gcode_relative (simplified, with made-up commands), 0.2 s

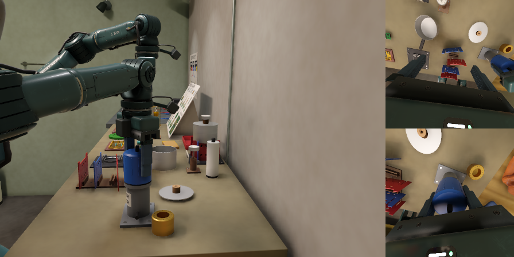R 484 -88 962, -1 0 -100, 57 -83 0, 61. L 496 154 1093, 0 0 -100, 0 -100 0, 110. Base. Camera 541 -732 1181, 10 98 -20, 99 -10 2

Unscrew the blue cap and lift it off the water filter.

T1 G91 G1 X-1.2 Y-0.6 Z-5.9 A0.1 B0.5 C0.2 S51.0
